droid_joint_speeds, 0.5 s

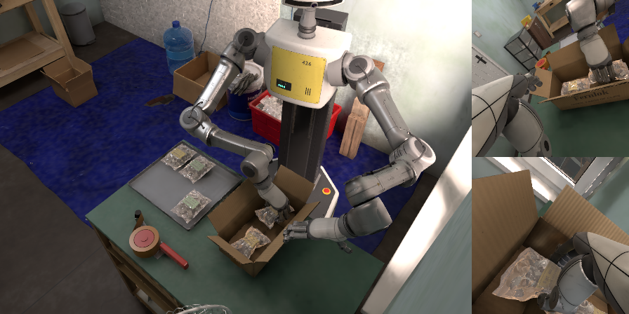R joints 59 22 -66 101 59 -64 8, 560 121 835, -2 -7 -100, 22 97 -7, 38, tips 14 22 134, 25 77 135, 7 75 135, -12 73 132. L joints 61 55 -34 76 101 -86 -48, 721 317 1010, 0 0 -100, -22 98 0, 104, tips 6 39 115, 25 -143 112, 6 -143 112, -12 -143 108. Torso joints 698. Base. Camera 1318 389 2003, -59 -33 -73, -47 88 -3

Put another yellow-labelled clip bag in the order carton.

[-0.10, -0.05, -0.07, -0.12, -0.11, 0.11, -0.05, 0.57, -0.001, -0.016, 0.001, 0.000, 0.018, 0.002, 0.000, 0.018, 0.003, -0.001, 0.019, 0.001, 0.00, 0.00, 0.00, 0.00, 0.00, 0.00, 0.00, 0.00, 0.000, 0.000, 0.000, 0.000, 0.000, 0.000, 0.000, 0.000, 0.000, 0.000, 0.000, 0.000, 0.000, 0.000, 0.000, 0.000]
